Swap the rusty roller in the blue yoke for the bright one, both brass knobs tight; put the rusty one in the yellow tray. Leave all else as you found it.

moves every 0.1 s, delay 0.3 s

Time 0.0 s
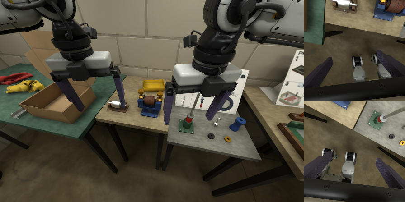C543 R525564303500600500599500511128e599507293 L454561314500600500599500512128e391504275

hold
B504500495
B512500481
B524499463
R501501502 L501501502 B534498449
L502501502 B540498440
R501500500 B541498438
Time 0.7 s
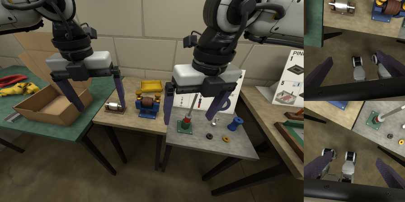C543 R525564303500600500599500511128e598508294 L454561315500600500599500512128e391505273

B537498443
B530499454
B520499469
R499500499
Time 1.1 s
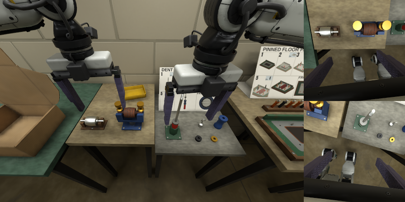C543 R525564302500600500599500511128e597507293 L455562314500600500599500512128e390504270

L498499498
hold
R499499500
hold
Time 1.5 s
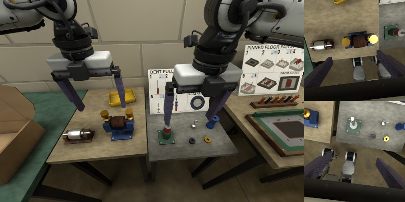C543 R525564302500600500599500511128e599507292 L455562314500600500599500512128e391504275

hold
hold
R510500490 L495503507500509500460
R521500480 L490506514500519500460
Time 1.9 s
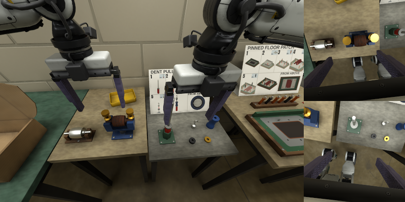C543 R525564303500600500599500511128e598507293 L454561314500600500599500512128e391504275

R528500474 L488511517500529500460
R529500473 L488514518500535500460
R523500479 L490512515500531500472
R516501486 L493508510501523500500
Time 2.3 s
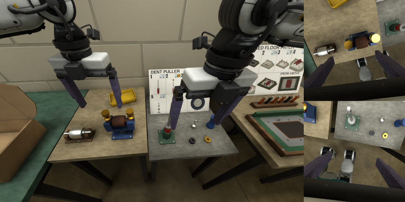C543 R531563297500600500599500511128e603508290 L451563318500600500600500492109e391506275

R508500493 L496504505501513500500
R502500497
hold
hold
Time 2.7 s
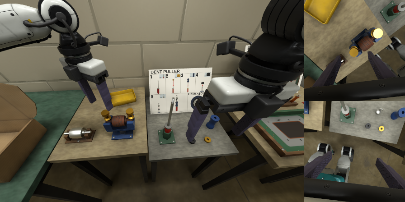C543 R540564289500600501599500511128e613511282 L448568324500600500588500453071e390512277

hold
hold
L501512500500503500478e500500500
L501523500500506500500e498505500
L500528499500508500500e498511502
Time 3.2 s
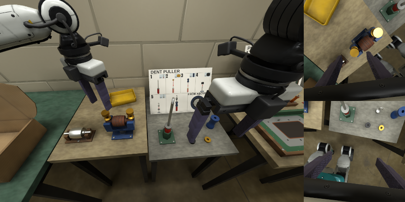C543 R540564289500600500599500511128e613511281 L447568324500600500588500452070e390512277

L500527499500510500500e497514502
L500522500500509500500
L500515500500507500500
L500507500
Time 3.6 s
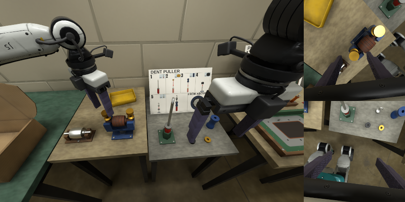C543 R540564289500600500599500511128e613511281 L448577324500600500582500443064e389515277

L500502500500501500470
hold
hold
hold
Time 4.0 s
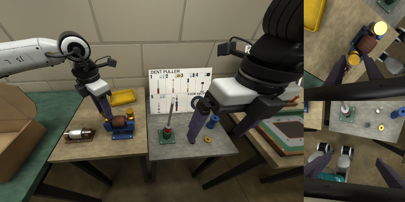C543 R540564289500600500599500511128e613511281 L448583324500600500577500437038e388518278

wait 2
L500500500500476500500
L500500500500451500500
L500500500500441500500
L501500500500440500500e501493499
L501500500500440500500
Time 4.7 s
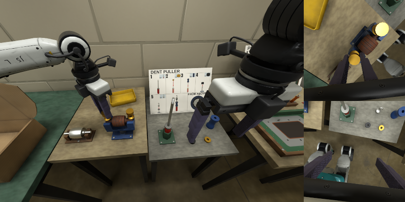C543 R540564289500600500599500511128e613511281 L448583324500600500580500440031e388518278

L501500500500441500500
L501500500500441500500e502492499
L501500500500441500500
L501500500500441500500
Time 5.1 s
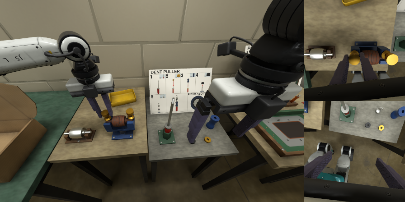C543 R540564289500600500599500511128e613511282 L448583324500600500594500533031e389516277

L501500500500441500500
L501500500500441500500e502492499
L501500500500441500500
L501500500500441500500
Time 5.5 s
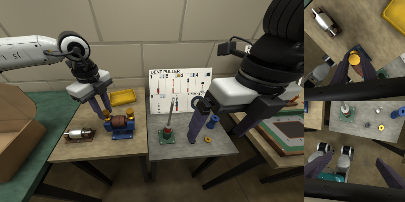C543 R540564289500600500599500511128e613511282 L447583324500600500534500594031e389513277

L501500500500441500500
L501501500500441500500e503491499
L501501501500441500500
L501501501500441500500
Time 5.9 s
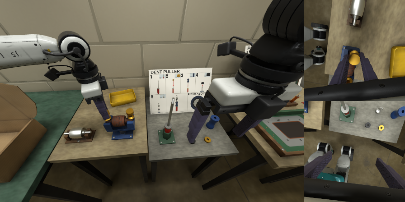C543 R540564289500600500599500511128e613511282 L447583324500600500448500586031e390511276

L501501501500440500500e504490498
L501501501500440500500
L501501501500441500500
L501501501500441500500
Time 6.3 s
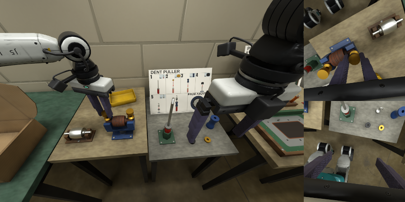C543 R540564289500600500599500511128e613511282 L448583324500600500401500514031e391507276

L500501501500441500500
L500501501500441500500e506488498
L500501500500441500500
L500501500500441500500
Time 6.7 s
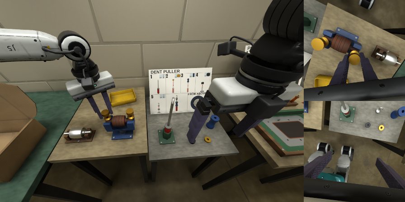C543 R540564289500600500599500511128e613511282 L448583324500600500427500431031e392503275

L500501500500445500510
L500501500500465500509
L500501500500491500500
L500501500500522500500
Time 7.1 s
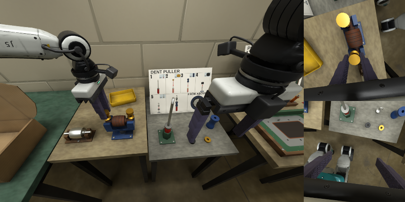C543 R540564289500600500599500511128e613511282 L448583324500600500507500400031e394498274

L500501500500547500500
L500500500500558500500e495509502
L500500500500560500500
L500500500500559500500
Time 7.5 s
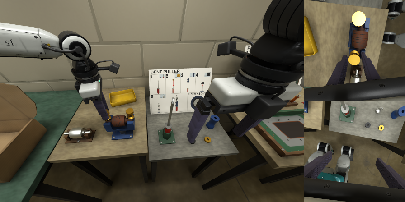C543 R540564289500600500599500511128e613511282 L448583324500600500524500403040e395497274

L499500501500559500500
L500500500500559500500
L500500500500559500500e497507501
L500500500500559500500
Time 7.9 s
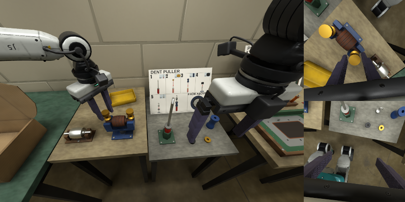C543 R540564289500600500599500511128e613511282 L448583324500600500449500414040e393502275

L500500500500559500500
L500500500500559499500
L500500500500559500500e498507501
L500500500500559500500
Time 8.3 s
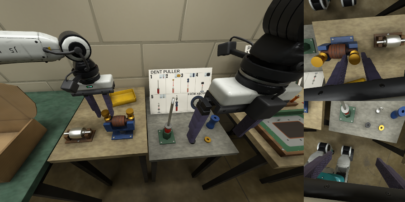C543 R540564289500600500599500511128e613511282 L448583324499600500400499496040e391506276

L501500500500559500500
L500500500500559500500e498506501
L500500500500559500500
L500500500500559500500
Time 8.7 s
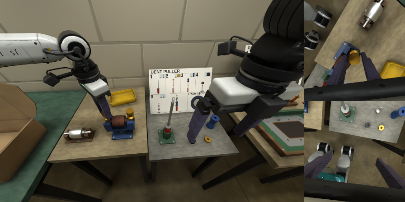C543 R540563289500600500599500511128e613511281 L448583324500600500434500575040e390510276

L500501500500559500500
L500500500500559500500e500503501
L500500500500559500500
L500500500500559500500
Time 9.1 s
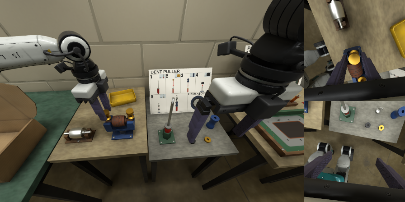C543 R540564289500600500599500511128e613511282 L448583324500600500517500599040e389513277

L499500500500559501500
L500500500500559501500
L501500500500559500500e501504502
L500500500500559500500
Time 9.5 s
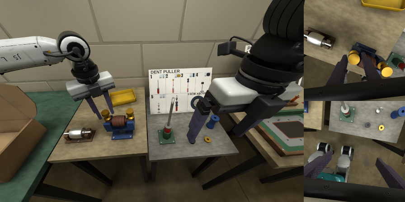C543 R540564289500600500599500511128e613511282 L448583324500600500587500549040e388516277

L500500500500555500478
L500501500500534500500
L500500500500512500500
hold
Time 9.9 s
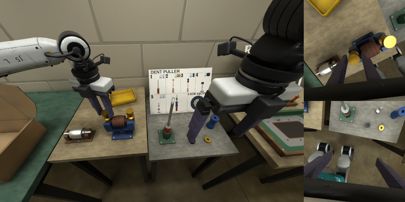C543 R540564289500600500599500511128e613511282 L448583324500600500593500463040e388518278

hold
hold
L500500500500475500500e501493499
L500500500500451500500
L500500500500442500500
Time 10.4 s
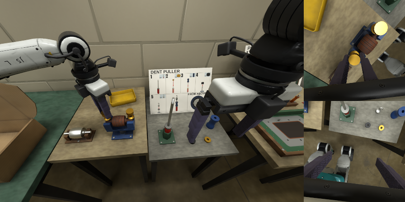C543 R540564289500600500599500511128e613511281 L448583324500600500577500437031e388519278

L500500500500441500500
L501500499500441500500
L501500499500441500500e502494500
L501500499500441500500
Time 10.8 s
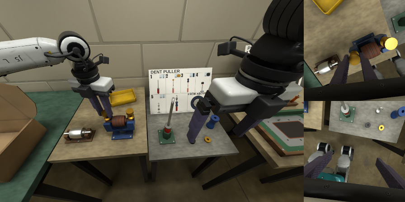C543 R540564289500600500599500511128e613511281 L448583324500600500599500490031e388517277

L501500500500441500500
L501500500500441500500e502492499
L501500500500441500500
L501500500500441500500
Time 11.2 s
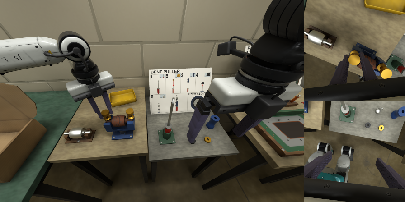C543 R540564289500600500599500511128e613511281 L447583324500600500571500571031e389515277

L501500500500441500500e503491499
L501500500500441500500
L501500500500440500500
L501500500500440500500
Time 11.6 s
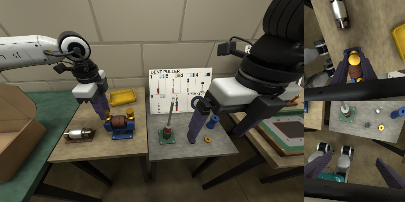C543 R540564289500600500599500511128e613511282 L447583324500600500490500599031e389512277

L501500501500441500500
L501500501500441500500e504490499
L501500501500441500500
L501500501500441500500
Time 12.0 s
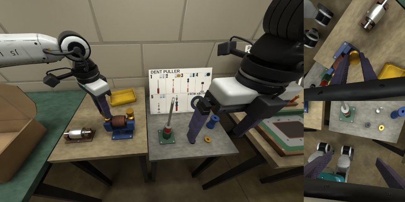C543 R540564289500600500599500511128e613511282 L447583324500600500416500554031e390509276

L501500501500441500500
L501500501500441500500e505489498
L500500501500441500500
L500500501500441500500
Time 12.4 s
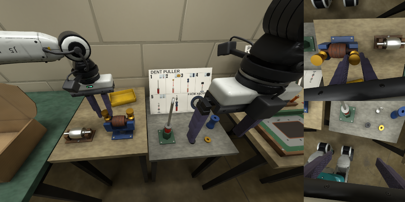C543 R540564289500600500599500511128e613511282 L448583324500600500402500480031e391505275

L500500500500441500500
L500500500500441500500e507487498
L500500500500445500510
L500500500500465501509
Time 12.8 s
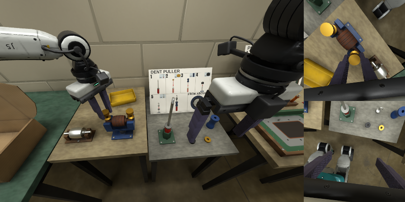C543 R540564289500600500599500511128e613511282 L448583324500600500464500407031e393501274

L500501500500491500500
L500500500500522500500
L500500500500547500500
L500500500500557500500
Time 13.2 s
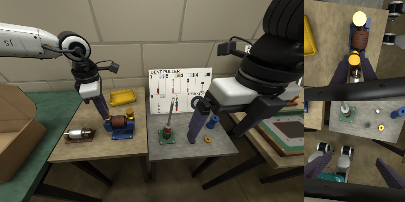C543 R540564289500600500599500511128e613511282 L448583324500600500536500407031e395496273

L500500500500559500500
L500500500500559500500e497508502
L500500500500559500500
L500500500500559500500
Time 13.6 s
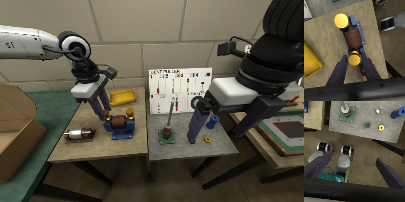C543 R540564289500600500599500511128e613511282 L448583324500600500481500402040e393500274

L500500500500559500500
L500500500500559500500
L500500500500559500500e497507501
L499500500500559500500
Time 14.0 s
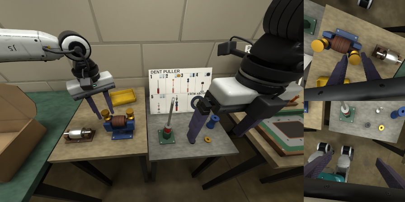C543 R540564289500600500599500511128e613511282 L448583324500600500412500453040e392504275

L500500500500559500500
L500500500500559499500e498507501
L500500500500559500500
L500500500500559500500
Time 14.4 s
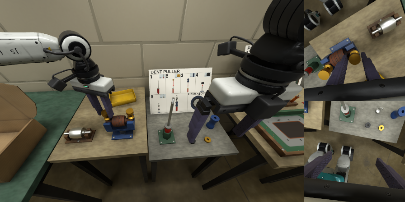C543 R540564289500600500599500511128e613511282 L448583324499600500408500539040e390508276

L500500500500559500500
L500500500500559500500e499505501
L500500500499559500500
L500500500499559500500
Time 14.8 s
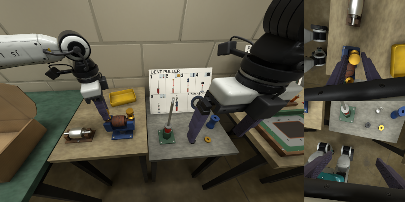C543 R540564289500600500599500511128e613511282 L448583324500600500472500596040e389512277

L500500500500559500500
L500500500500559500500e500503501
L500500500500559500500
L500500500500559500500
